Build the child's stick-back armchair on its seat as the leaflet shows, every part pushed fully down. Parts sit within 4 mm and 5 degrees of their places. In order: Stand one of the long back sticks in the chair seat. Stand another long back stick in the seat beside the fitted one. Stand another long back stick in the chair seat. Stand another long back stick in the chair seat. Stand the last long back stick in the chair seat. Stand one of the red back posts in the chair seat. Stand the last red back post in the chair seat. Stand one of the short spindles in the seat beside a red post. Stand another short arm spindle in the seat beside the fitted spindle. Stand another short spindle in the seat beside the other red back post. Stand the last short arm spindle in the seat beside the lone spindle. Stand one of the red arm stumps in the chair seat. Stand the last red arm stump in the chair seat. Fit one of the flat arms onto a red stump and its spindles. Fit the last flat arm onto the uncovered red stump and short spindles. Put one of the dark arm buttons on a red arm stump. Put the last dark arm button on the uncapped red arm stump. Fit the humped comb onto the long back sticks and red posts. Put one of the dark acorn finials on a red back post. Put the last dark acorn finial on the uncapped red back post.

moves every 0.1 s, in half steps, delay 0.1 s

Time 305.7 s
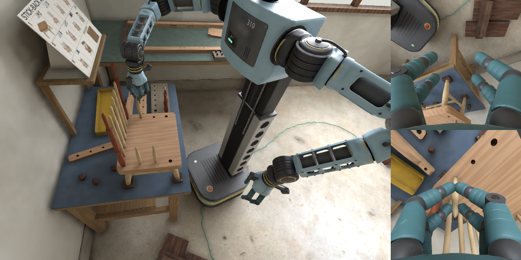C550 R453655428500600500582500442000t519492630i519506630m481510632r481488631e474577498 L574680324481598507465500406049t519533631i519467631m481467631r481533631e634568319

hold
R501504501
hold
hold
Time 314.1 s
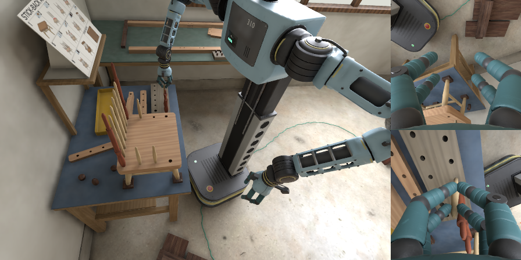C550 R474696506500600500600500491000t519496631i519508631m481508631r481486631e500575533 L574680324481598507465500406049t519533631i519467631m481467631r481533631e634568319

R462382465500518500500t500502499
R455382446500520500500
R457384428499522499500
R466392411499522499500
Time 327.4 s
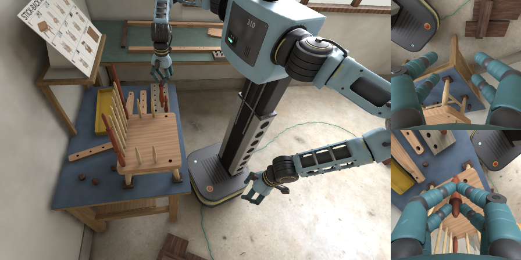C550 R480641440500600501594501465000t519494631i519507630m481512631r481487631e483571517 L574680324481598507465500406049t519533631i519467631m481467631r481533631e634568319

R544492363
R544496363
R543498361
R540502361e484514351
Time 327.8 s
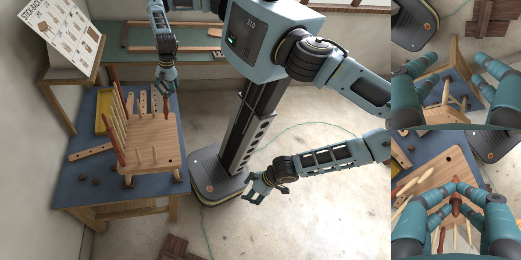C550 R487640417500600501594501466000t519494631i519507630m481512631r481487631e473575494 L574680324481598507465500406049t519533631i519467631m481467631r481533631e634568319

R536502360
R530504360
R526504361
R522506359
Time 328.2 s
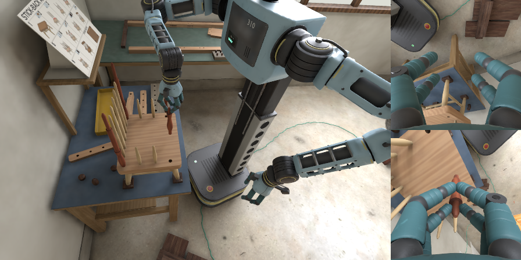C550 R492641394500600501594500466000t519494631i519507630m481512631r481487631e472577470 L574680323481598507465500406049t519533631i519467631m481467631r481533631e634568319

R516508365
R510512370
R504522398
R501536436
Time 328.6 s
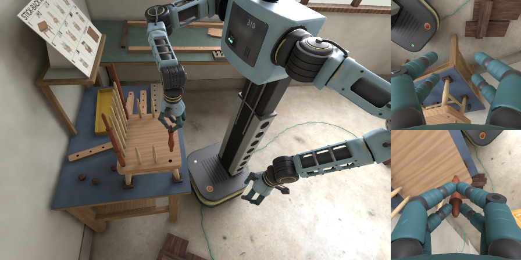C550 R495642371500600501594500466000t519494631i519507630m481512631r481487631e478579448 L574680323481598507465500406049t519533631i519467631m481467631r481533631e634568319

R498538472
R497528494
hold
hold
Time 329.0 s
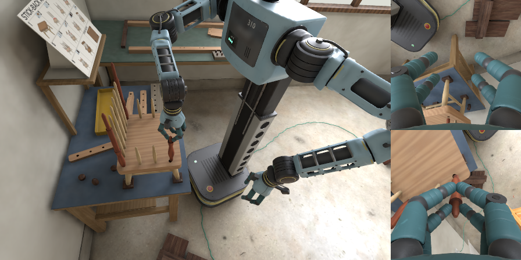C550 R495648365500600500594500466000t519494631i519507630m481512631r481487631e483581440 L574680323481598507465500406049t519533631i519467631m481467631r481533631e634568319

hold
hold
hold
hold
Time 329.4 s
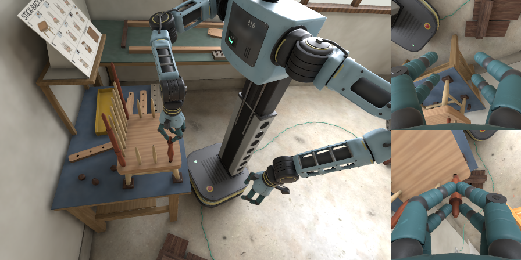C550 R495648365500600500594500466000t519494631i519507630m481512631r481487631e483582440 L574680323481598507465500406049t519533631i519467631m481467631r481533631e634568319

R500498506
hold
hold
R501498504
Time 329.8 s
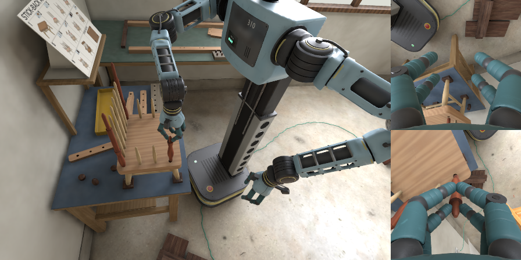C550 R495648366500600500594500466000t519494631i519507630m481512631r481487631e483582441 L574680324481598507465500406049t519533631i519467631m481467631r481533631e634568319

hold
hold
R498502504
R497506503
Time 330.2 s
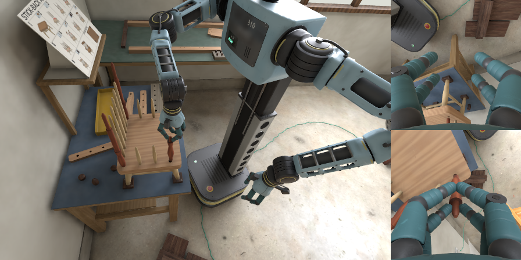C550 R495648366500600500594500466000t519494631i519507630m481512631r481487631e483582441 L574680323481598507465500406049t519533631i519467631m481467631r481533631e634568319

R497508503
R500508503
R500506503
R503506503
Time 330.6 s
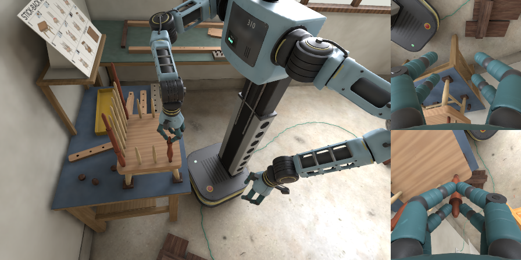C550 R494649366500600500594500466000t519494631i519507630m481512631r481487631e483582441 L574680323481598507465500406049t519533631i519467631m481467631r481533631e634568319

hold
R503504503
R500504503
R500504503
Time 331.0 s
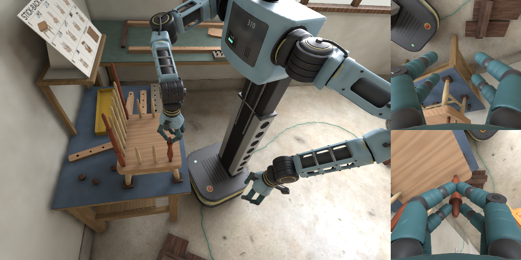C550 R495650366500600500594500466000t519494631i519507630m481512631r481487631e483583441 L574680323481598507465500406049t519533631i519467631m481467631r481533631e634568319

hold
hold
hold
R501508501
R501518501
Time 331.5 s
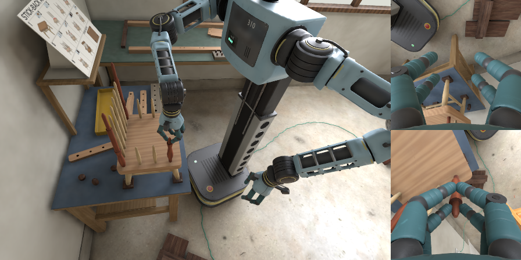C550 R494651366500600500594500466000t519494631i519507630m481512631r481487631e483583441 L574680323481598507465500406049t519533631i519467631m481467631r481533631e634568319

R503526503
R503526503
R503518503
hold
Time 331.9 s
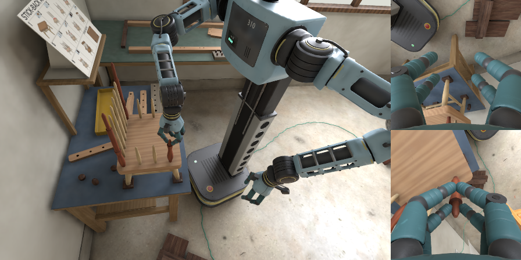C550 R495654366500600500594500466000t519494631i519507630m481512631r481487631e484584440 L574680323481598507465500406049t519533631i519467631m481467631r481533631e634568319

R500502503
hold
hold
Rt500500499i500498499m500495498r500505498
Rt500494500i500505500m500501499r500500499
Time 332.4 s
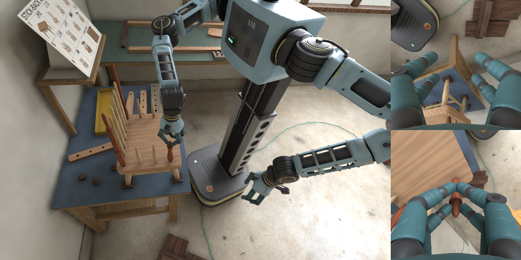C550 R495656366500600500594500466000t519494631i519507630m481512631r481487631e484585440 L574680323481598507465500406049t519533631i519467631m481467631r481533631e634568319

Rt500488501i500511501m500507500r500494500
Rt500487501i500513501m500509500r500492500
Rm500508500
Rm500504500
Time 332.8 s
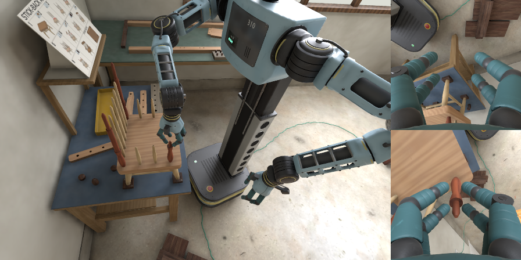C550 R495656366500600500594500466020t519482631i519517631m481518631r481482631e484585440 L574680323481598507465500406049t519533631i519467631m481467631r481533631e634568319

hold
hold
R503486503
R503462503
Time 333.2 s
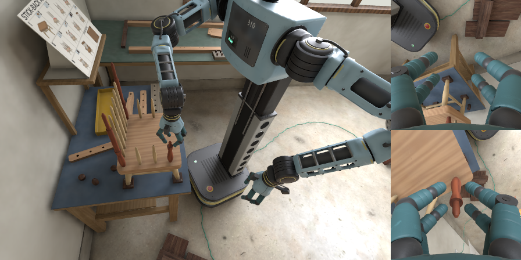C550 R495656366500600500594500466025t519479631i519521631m481521631r481479631e484585440 L574680323481598507465500406049t519533631i519467631m481467631r481533631e634568319

R502446517
R503446544
R503464579
R503486612
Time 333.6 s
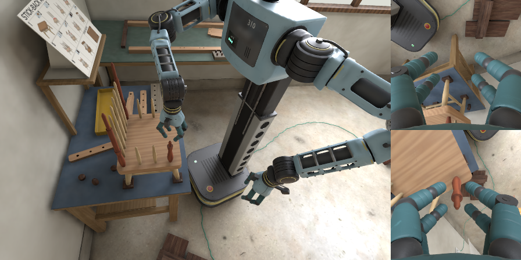C550 R495648369499600499594500466025t519479631i519521631m481521631r481479631e482582443 L574680323481598507465500406049t519533631i519467631m481467631r481533631e634568319

R500504632
R495518641
R494528643
R491534643
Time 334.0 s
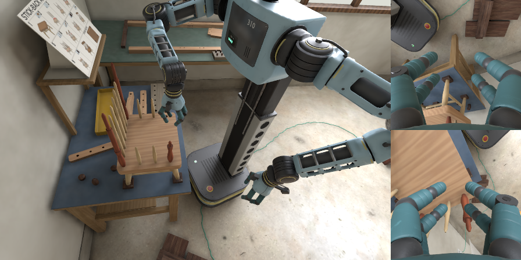C550 R494649389499600498594500466025t519479631i519521631m481521631r481479631e474582460 L574680324481598507465500406049t519533631i519467631m481467631r481533631e634568319

R489538638
R487542638
R484546638e511492624
R482548637
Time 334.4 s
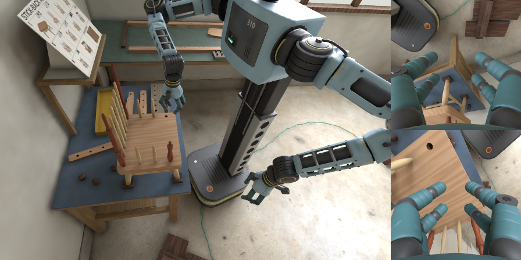C550 R492655411499600499594500466025t519479631i519521631m481521631r481479631e473582481 L574680324481598507465500406049t519533631i519467631m481467631r481533631e634568319

R481550635
R481552632
R481554632501502499500
R478554632
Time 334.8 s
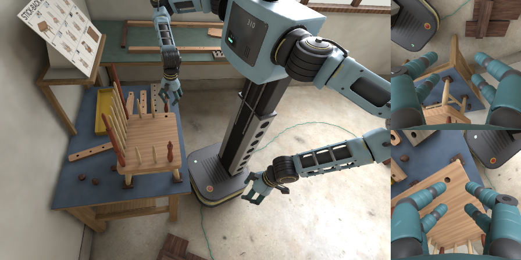C550 R489663433500600499594500466025t519479631i519521631m481521631r481479631e477581502 L574680324481598507465500406049t519533631i519467631m481467631r481533631e634568319

R478554632
R477554631503500500500
R477554631
R478556629
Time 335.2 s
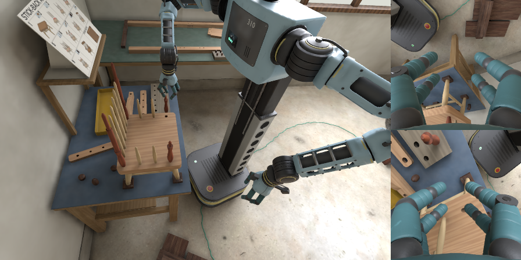C550 R485672454500600499594499465025t519479631i519521631m481521631r481479631e486579519 L574680324481598507465500406049t519533631i519467631m481467631r481533631e634568319

R477554625
R480554617
R484554597
R489554568e507502504
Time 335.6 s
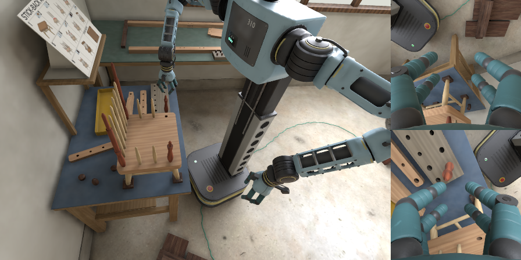C550 R481681474500600500594500465025t519479631i519521631m481521631r481479631e495576528 L574680324481598507465500406049t519533631i519467631m481467631r481533631e634568319

R494546538e495506494
hold
hold
R501502501
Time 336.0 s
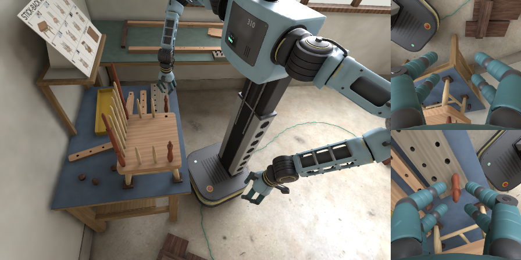C550 R480688480500600500594500465025t519479631i519521631m481521631r481479631e495576529 L574680324481598507465500406049t519533631i519467631m481467631r481533631e634568319

hold
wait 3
R501500499
hold
hold
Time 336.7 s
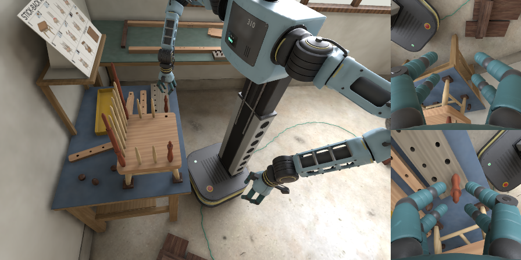C550 R480689480500600500594500465025t519479631i519521631m481521631r481479631e495576529 L574680324481598507465500406049t519533631i519467631m481467631r481533631e634568319

hold
R501518499
R501538499
R500550500499500501500
R500550500
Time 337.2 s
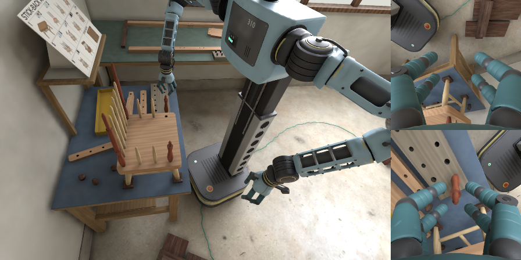C550 R480691480500600500594500465025t519479631i519521631m481521631r481479631e494578527 L574680324481598507465500406049t519533631i519467631m481467631r481533631e634568319

R500534500
hold
hold
R501500501t500505500i500494500m500495500r500505500
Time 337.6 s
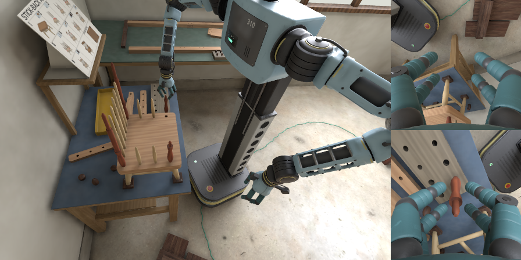C550 R479698480500600500594500465025t519479631i519521631m481521631r481479631e492581524 L574680324481598507465500406049t519533631i519467631m481467631r481533631e634568319

hold
Rt500506500i500494500m500495500r500505500
Rt500506500i500494500m500495500r500505500
Rt500506500i500494500m500495500r500505500
